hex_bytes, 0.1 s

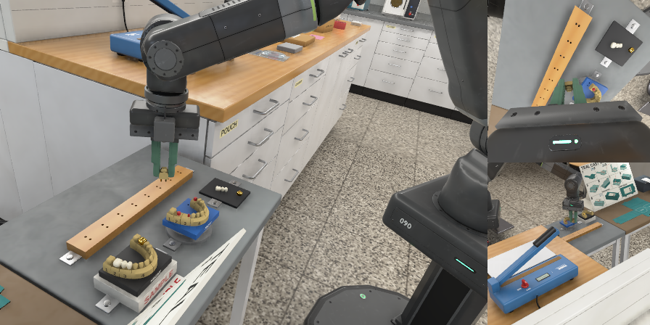R -98 342 547, 0 100 0, 99 0 13, 15. Camera 429, 7 49 87, 99 -14 0

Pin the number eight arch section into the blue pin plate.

7C48437FC804800671FFF
